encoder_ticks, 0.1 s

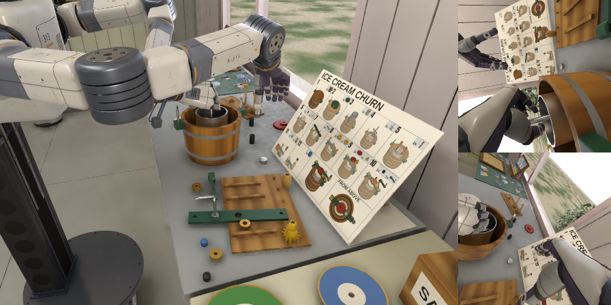R joints 93 40 -87 75 106 -61 -25, 660 -163 1012, 0 0 -100, 54 84 0, 96, tips 15 -12 123, 21 106 124, 4 106 125, -13 107 122, -28 104 102. L joints 100 -2 -118 104 41 -101 65, 536 2 943, 41 71 -57, -88 47 -5, 13, tips 16 -26 124, 15 -65 125, 7 -43 71, -10 -41 62, -22 -40 57. Torso joints 667. Base. Camera 431 -895 1341, 15 83 -53, 98 -18 0
3101,2499,1055,2900,3250,1359,1760,96,15,-12,123,21,106,124,4,106,125,-13,107,122,-28,104,102,3188,2030,706,3231,2518,901,2788,13,16,-26,124,15,-65,125,7,-43,71,-10,-41,62,-22,-40,57,667,0,0,2048

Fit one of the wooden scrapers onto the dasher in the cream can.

3101,2499,1055,2900,3250,1359,1760,96,15,-12,123,21,106,124,4,106,125,-13,107,122,-28,104,102,3188,2030,707,3231,2517,901,2788,13,15,-27,124,15,-67,125,7,-43,73,-10,-41,64,-22,-40,58,667,0,0,2048
